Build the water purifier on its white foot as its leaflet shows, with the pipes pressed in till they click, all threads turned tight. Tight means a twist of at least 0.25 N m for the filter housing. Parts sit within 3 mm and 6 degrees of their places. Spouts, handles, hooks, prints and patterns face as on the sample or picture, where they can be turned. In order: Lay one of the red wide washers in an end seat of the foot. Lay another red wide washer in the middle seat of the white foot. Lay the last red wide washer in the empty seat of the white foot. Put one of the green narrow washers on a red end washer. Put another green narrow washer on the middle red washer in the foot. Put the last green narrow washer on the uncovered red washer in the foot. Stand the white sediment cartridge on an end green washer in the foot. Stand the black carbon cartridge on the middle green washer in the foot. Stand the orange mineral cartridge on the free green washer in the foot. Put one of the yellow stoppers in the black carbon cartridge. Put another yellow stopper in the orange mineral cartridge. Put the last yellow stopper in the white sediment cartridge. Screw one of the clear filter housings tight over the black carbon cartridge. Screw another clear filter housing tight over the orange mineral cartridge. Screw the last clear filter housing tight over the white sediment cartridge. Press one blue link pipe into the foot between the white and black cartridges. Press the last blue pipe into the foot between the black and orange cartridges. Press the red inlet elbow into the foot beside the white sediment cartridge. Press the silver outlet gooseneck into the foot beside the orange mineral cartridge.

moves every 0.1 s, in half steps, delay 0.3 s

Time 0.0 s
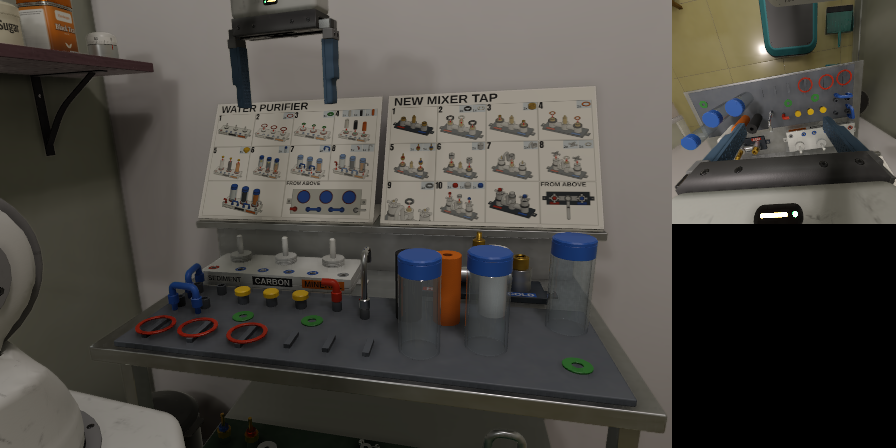C515 R485501398500600499406500533110e437423321

hold
R501506504
R503514510
R506532521500498500500
R509552533500496500500
R514570544500494500500
R515580550500494500500
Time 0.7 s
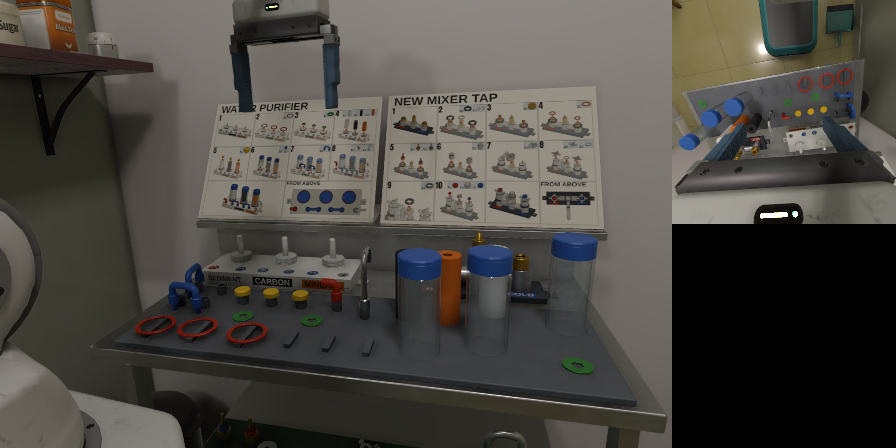C515 R485503399500600499406500533110e437423322

R514582552502494499500
R513578550502494499500
R511564541
R508546529502498499500
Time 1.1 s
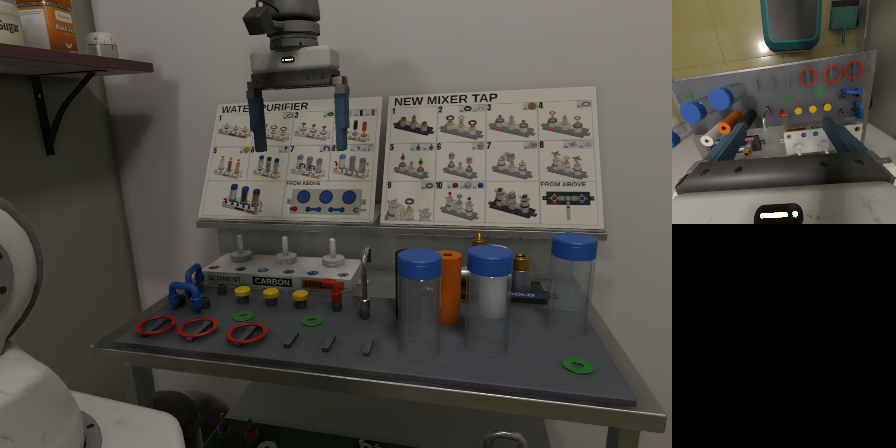C515 R488519409500600499404500529110e444425333

R505526517
R502514508
R501506504
R501502502
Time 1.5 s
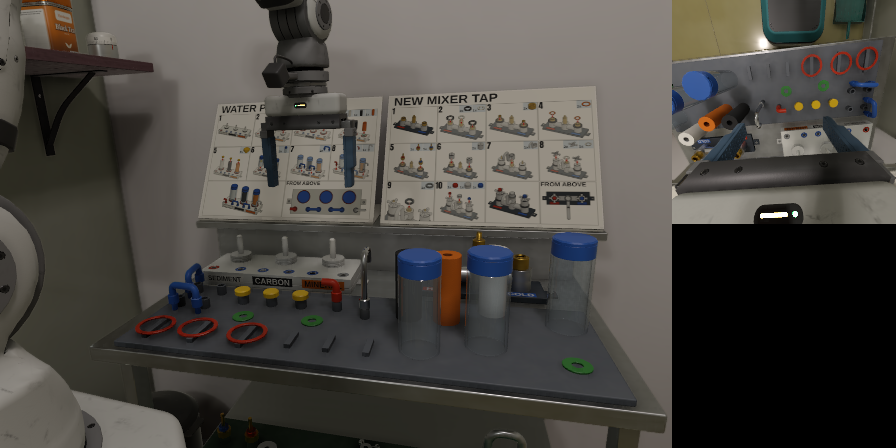C515 R490531417500600500404500527110e450428345

hold
R500500500
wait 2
R493508496
R485522491500498500493
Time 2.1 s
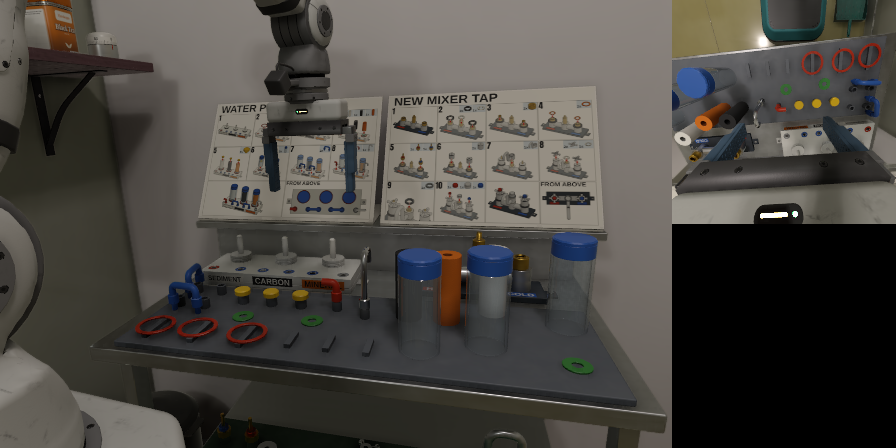C515 R490533418500600500404500527110e451429346

R474542486
R462558481500500500487
R452574476
R445584471501500502492
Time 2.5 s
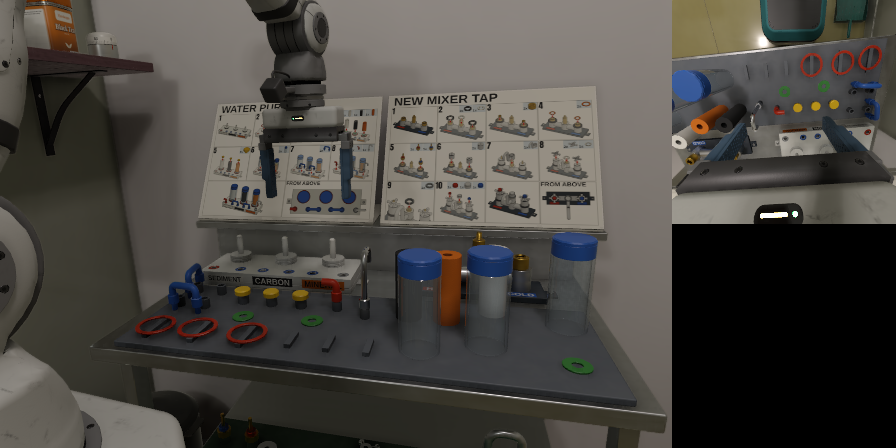C515 R488536416500600500403500526104e450429346

R442590470
R442590470500500500493
R442588470
R445586471
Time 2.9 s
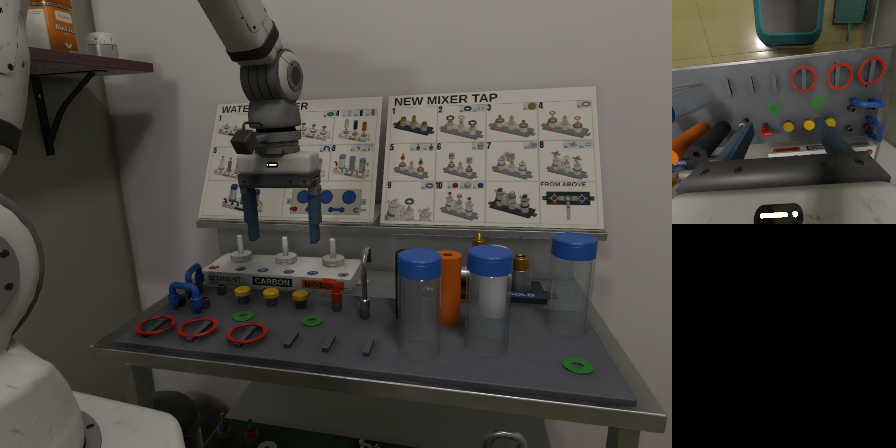C515 R477553411500600500403500526088e449429349

R457574478
R474558486
R488538495
R497522497500498500497
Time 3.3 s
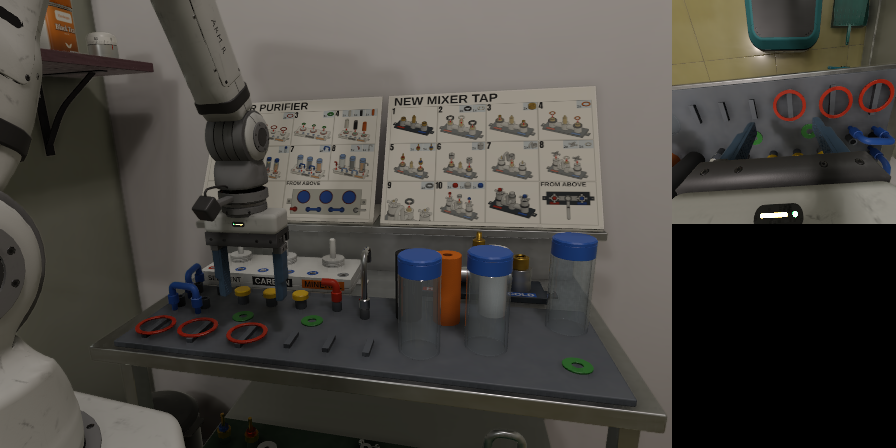C515 R465571404500600500403500526080e449433357

R500510500
R500504500500500500500
hold
hold
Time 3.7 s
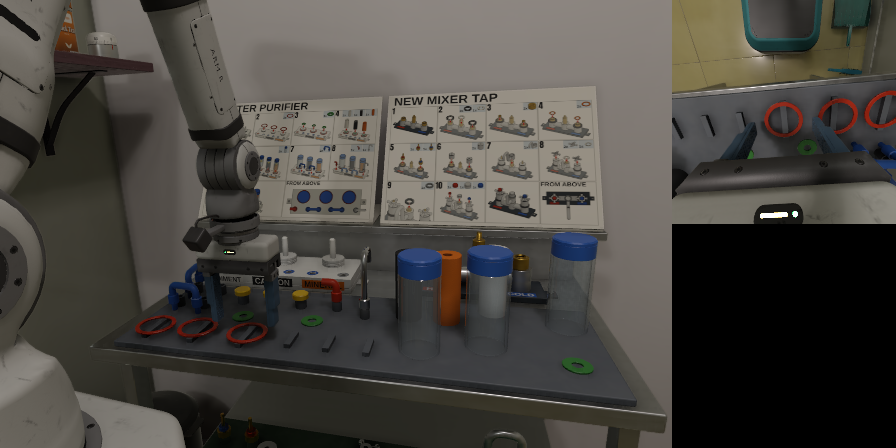C515 R463579403500600500403500525077e450436364

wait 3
R501510502
R503522503
R503526503
R501522502
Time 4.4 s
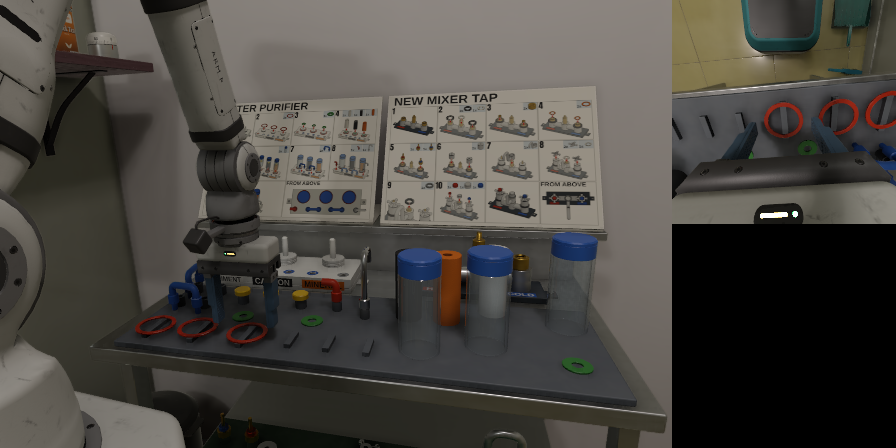C515 R463579403500600500403500525077e450437365

R500514500
hold
hold
R499498498500500500477
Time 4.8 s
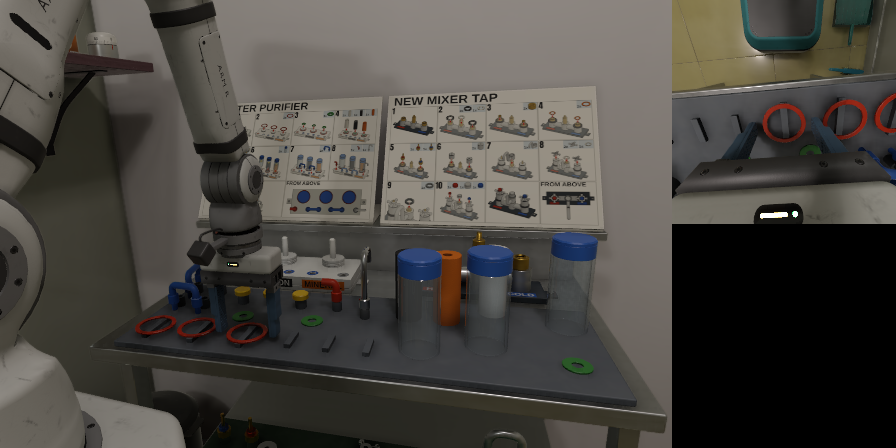C515 R463584404500600500403500525077e452440369

hold
R500500500
hold
hold
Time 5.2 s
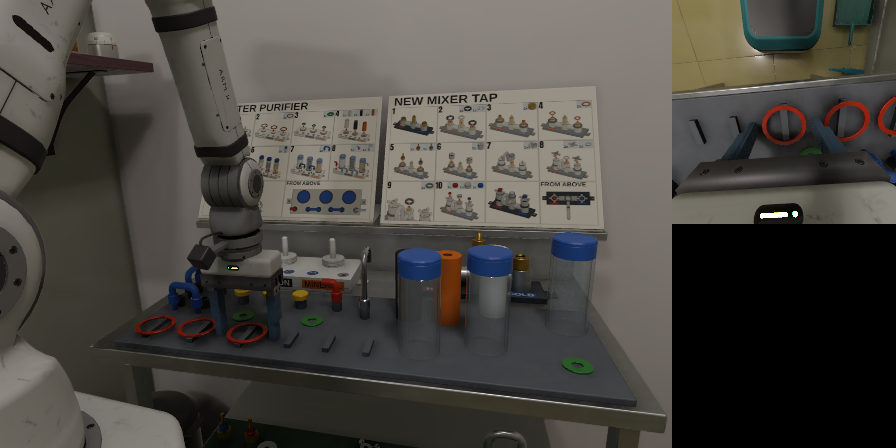C515 R463584404500600500403500525077e452440370

hold
hold
hold
R500488500
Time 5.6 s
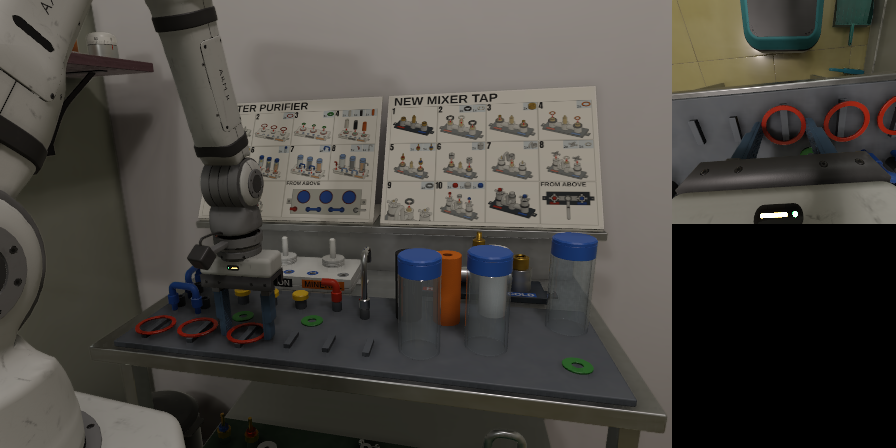C515 R463584404500600500403500525060e452440370

R502474506
R512462522
R522458544
R535462569
R544468588
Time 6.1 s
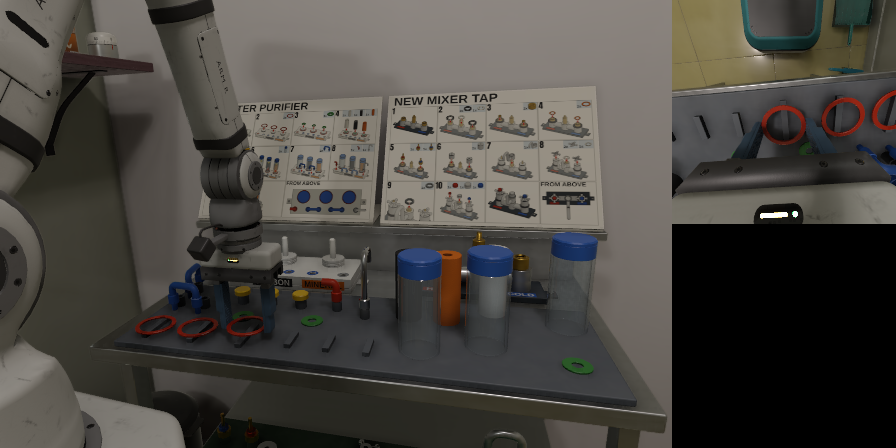C515 R464581405500600500403500525060e451439368

R548472595
R548474595
R550472594
R550472596
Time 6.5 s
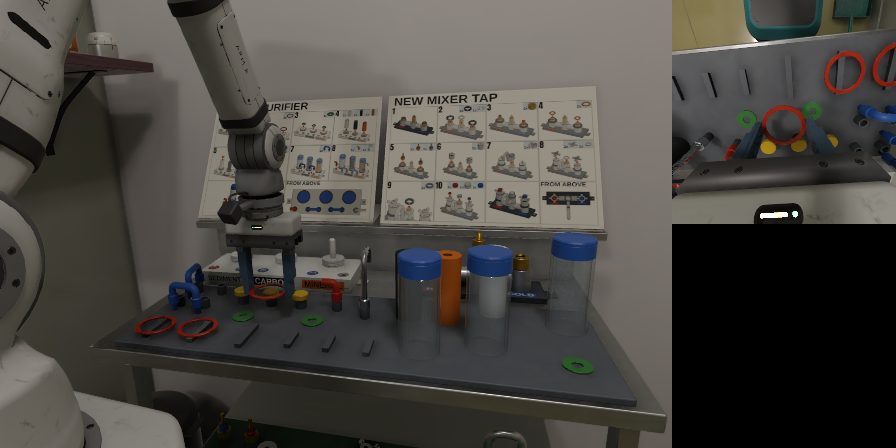C515 R472573421500600500403500525060e453439368

R549472597
R548472595
R548472595
R548474593
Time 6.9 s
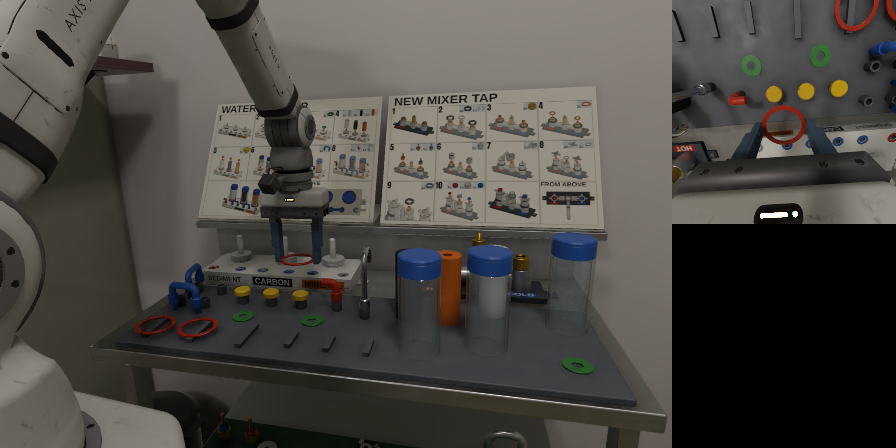C515 R482567441500600500403500525060e457446376

R543484584
R535498567
R520526538
R508552514
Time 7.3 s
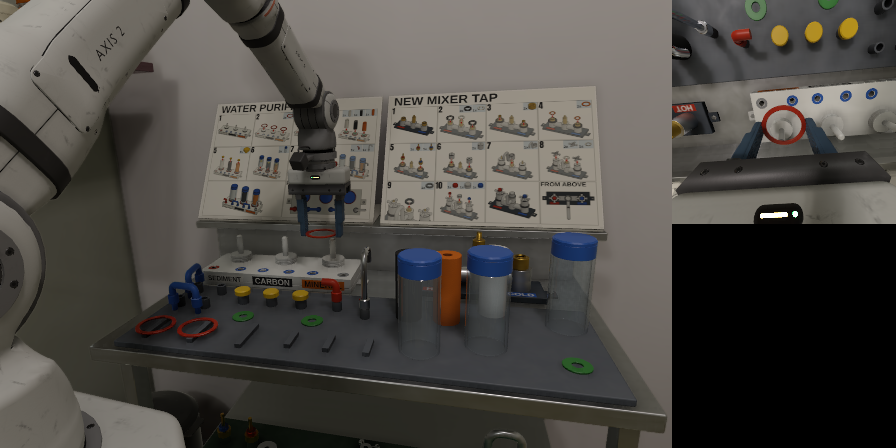C515 R492562462500600499403500526060e462456385

R501556502
R499546498
R500528500
R500514500
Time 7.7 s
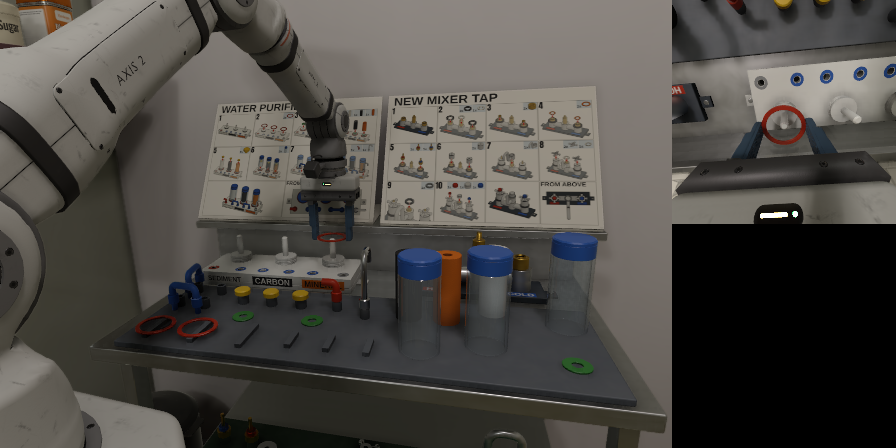C515 R496569469500600500403500526060e465466392

R500504500
hold
hold
R500500500
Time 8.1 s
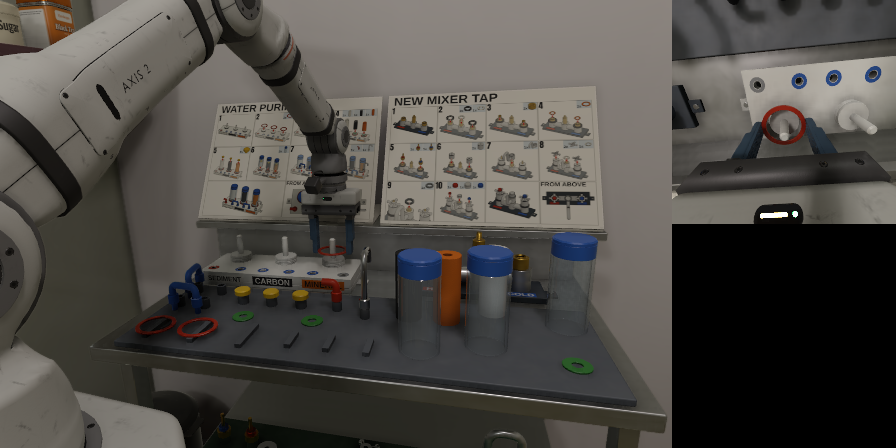C515 R496574469500600500403500526060e466469394

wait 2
R500506500
R499514502
R499520502
R500522500
R500520500
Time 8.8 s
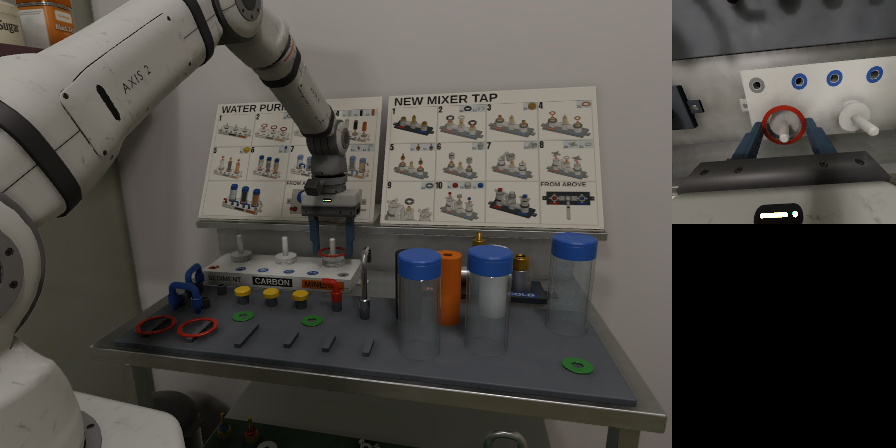C515 R496576469500600500403500526060e466469394

R500516500
R499510498
hold
hold
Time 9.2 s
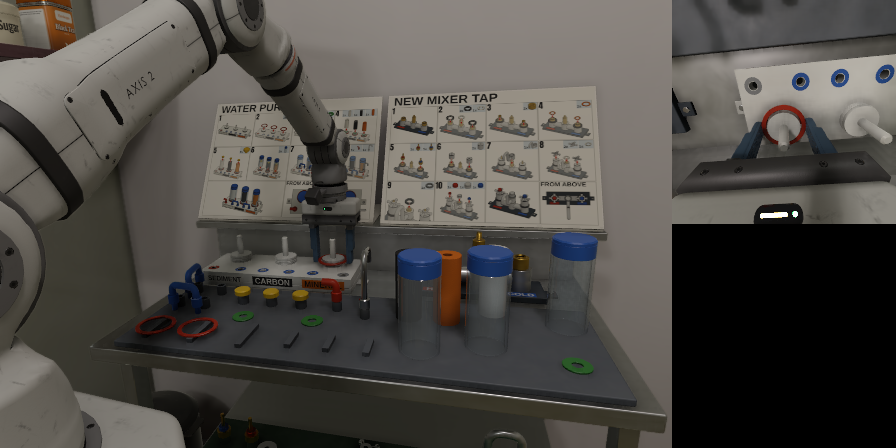C515 R496580469500600500403500526060e467472396

R499500498498500501512
hold
hold
hold
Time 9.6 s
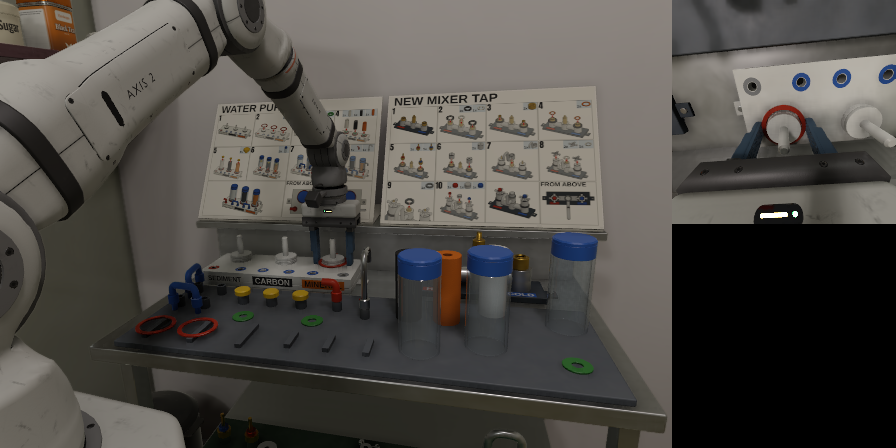C515 R496581469500600500403500525060e467472396

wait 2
R500488500
R497474497
R485462483502506499500
R468460465500512500500
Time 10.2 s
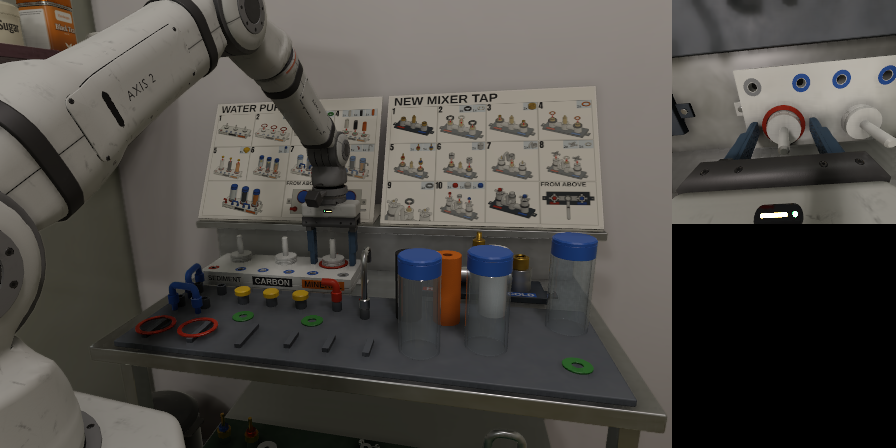C515 R496581469500600499403500526072e467473396

R447470442500518500500
R430482425500524500503
R424488417501528502500
R422490415499528502500
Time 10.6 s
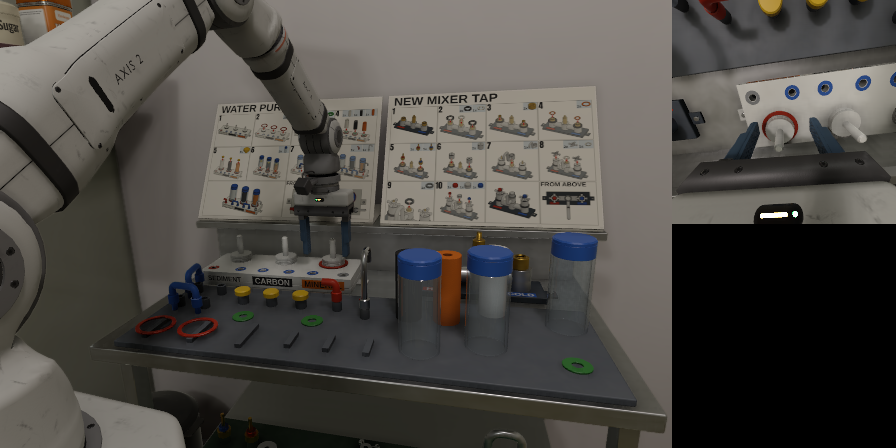C515 R491573464500600500405500531072e464465392

R422492415498528501500
R422492415498528501500
R423490415500526500500
R424490417500526500500
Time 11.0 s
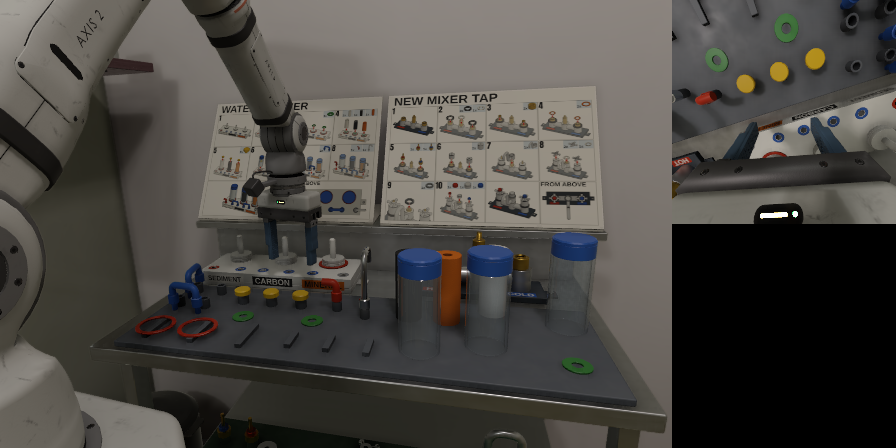C515 R475571446500600500413500550075e456451382

R422490417498528501503
R422494417499528502500
R429502422499526502500
R438514430500522500500
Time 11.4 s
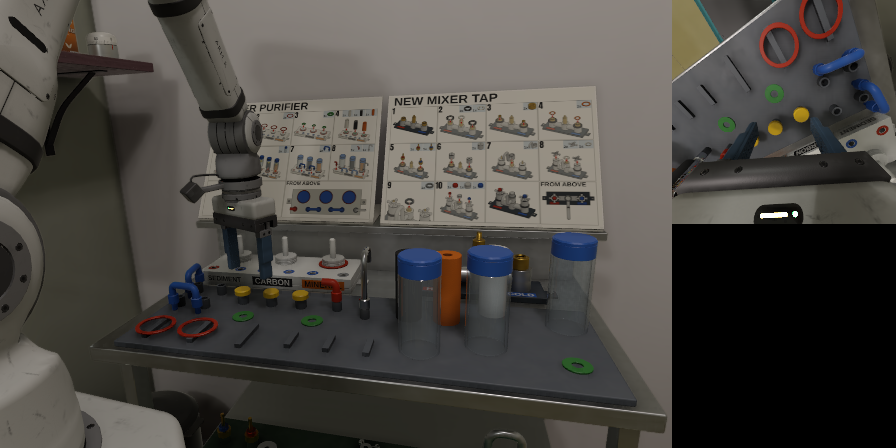C515 R459569428501600500425500566075e447440371

R457534454500514500500
R477548475498508501500
R492542492
R498526499
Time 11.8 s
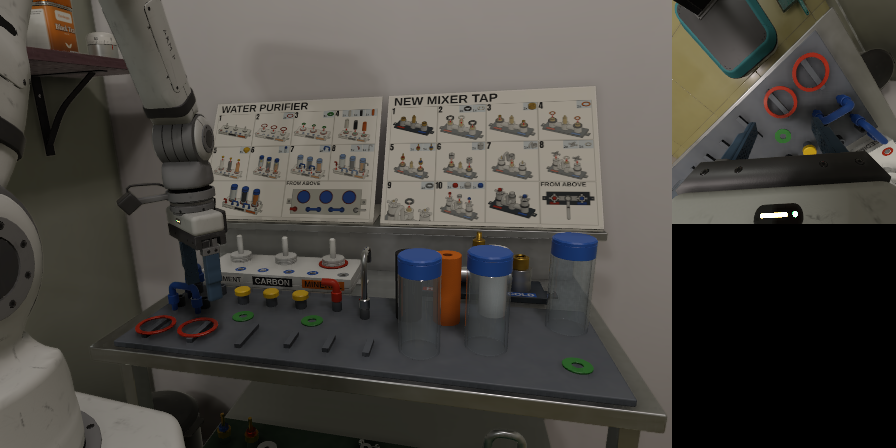C515 R444570412501600501438500578078e439434362

R500510500
R501504502
hold
R500500500
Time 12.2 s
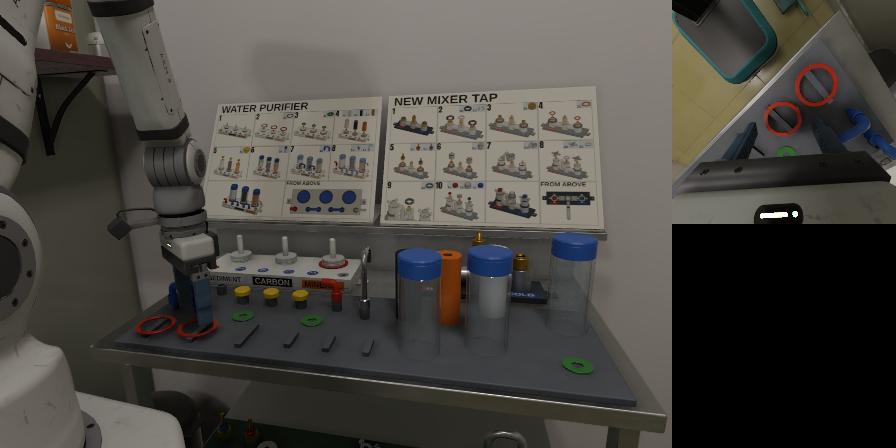C515 R442578410500600499440501580078e439437367

hold
hold
R501506498
R501514498
R501520498
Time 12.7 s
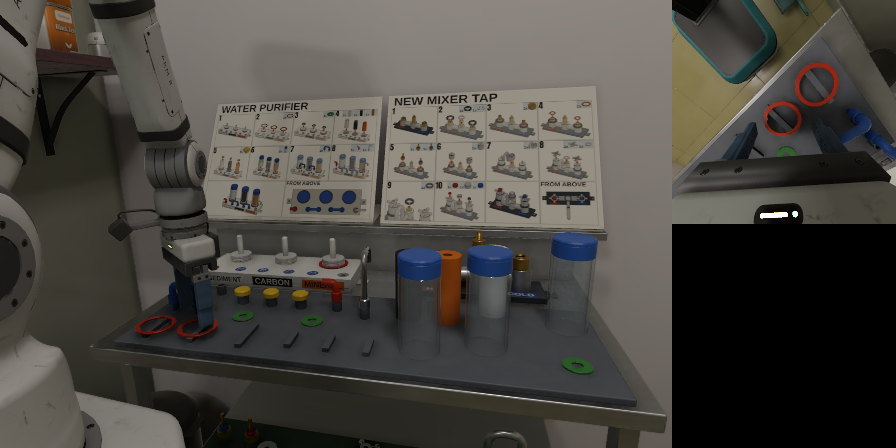C515 R443578410500600500440501580078e439437368

R502522499
R502518499
R500514500
R500508500
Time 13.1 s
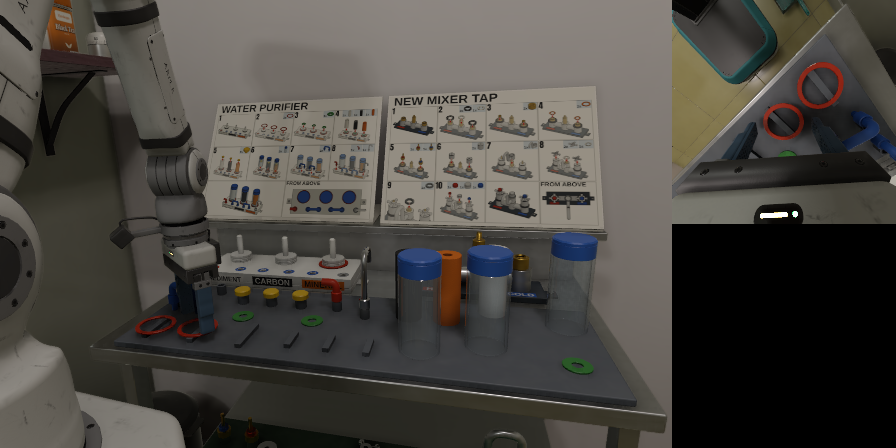C515 R443581409500600499440501580078e439438370

hold
hold
R500500500500500500476
hold
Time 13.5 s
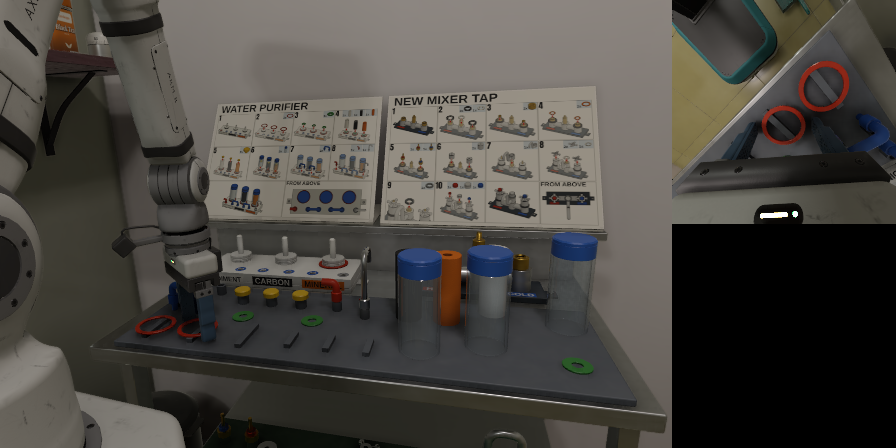C515 R443584409500600500440501580078e439440373

hold
hold
hold
hold
hold
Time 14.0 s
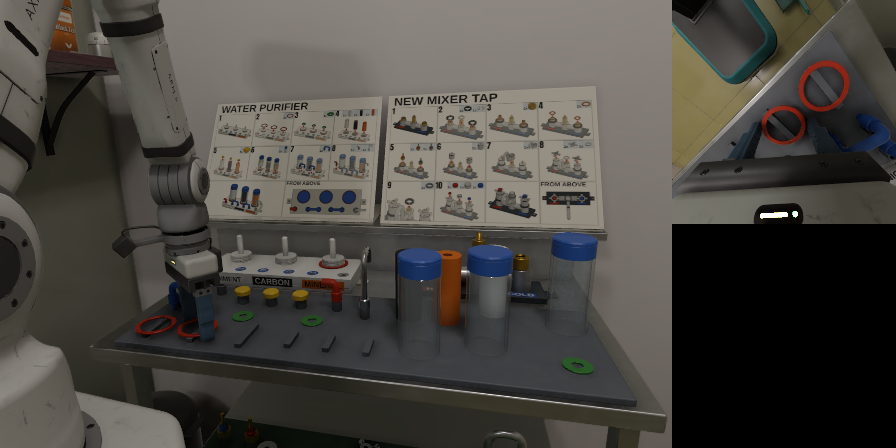C515 R443584410500600499440501580062e439440373

hold
R500486500500500500504
R501472502
R505454509500498500500
R510442520500494500500
R520442544500486500500
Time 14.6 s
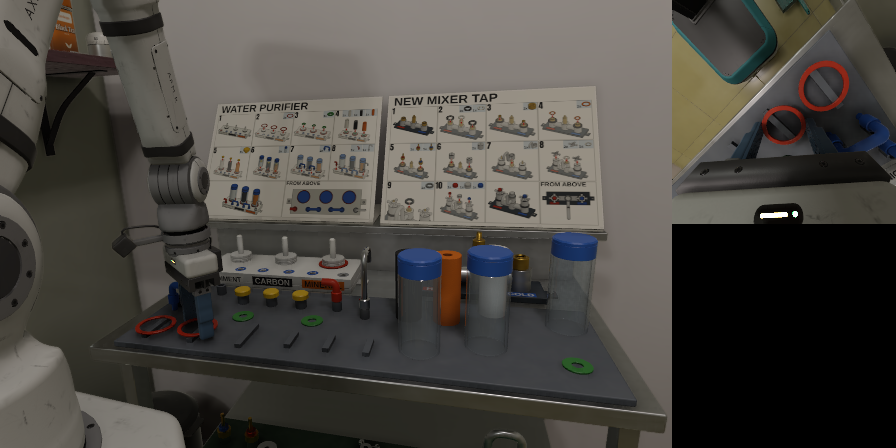C515 R443583410500600499440501580061e439440372

R528452567500480500500
R538466587498476501500
R543476600500472500500
R545482606502468499500
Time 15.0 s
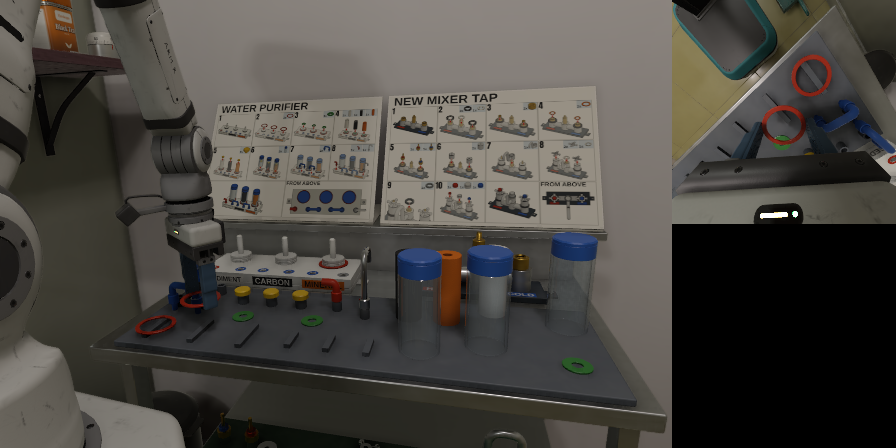C515 R445572415500600500436500577061e440435365

R544482604502468499500
R544482604500470500500
R544482604500470500500
R545482606502468499500
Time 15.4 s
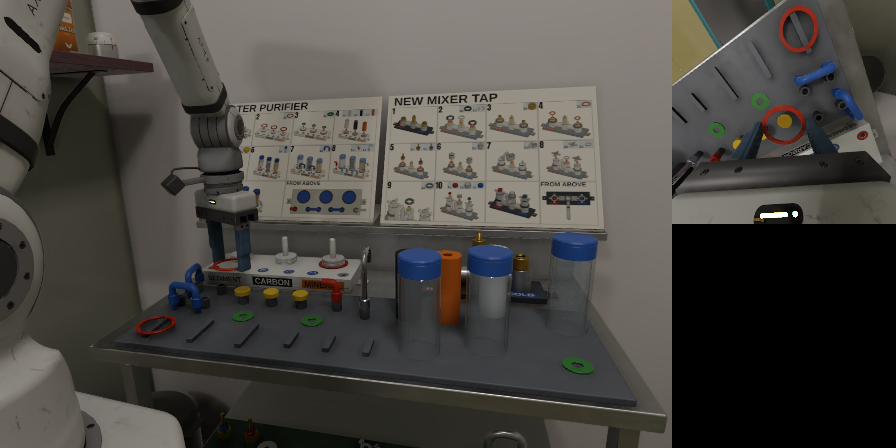C515 R454566435500600499421500562061e443440372

R544482604502470499500
R542486596502472499500
R537496583502476499500
R522524552502484499500
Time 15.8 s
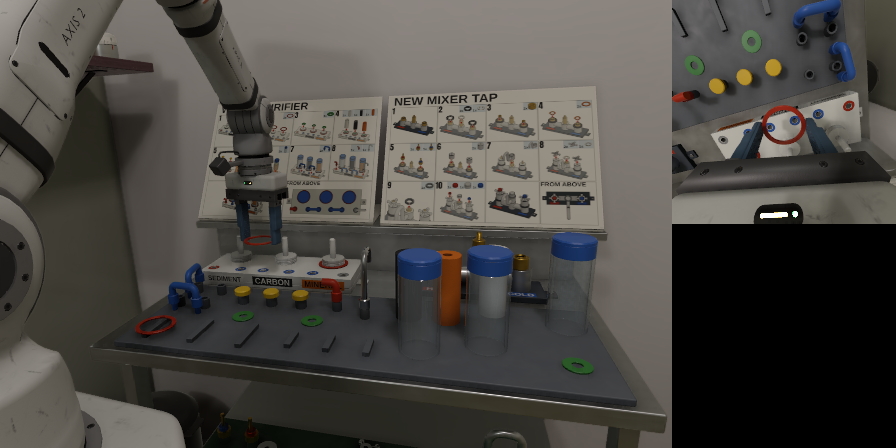C515 R463563458500600499409500542061e448451384

R508550521
R501558504
R500550500
R500534500
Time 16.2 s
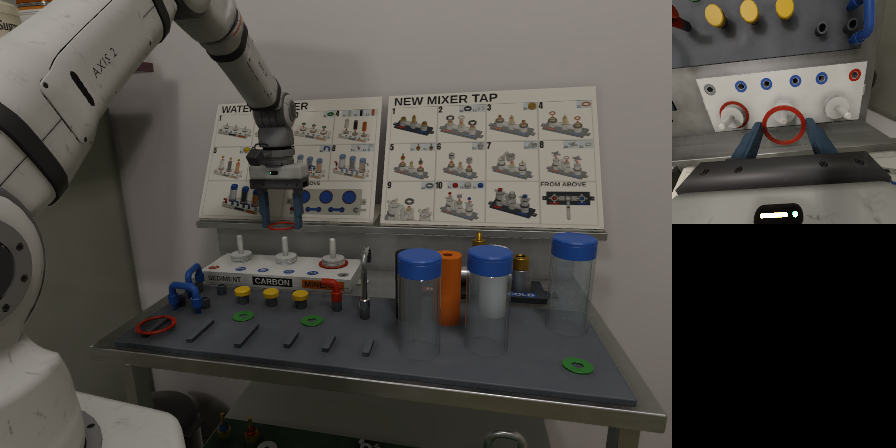C515 R471563475500600499403500526061e452463394

R499516498
R499506498
hold
hold
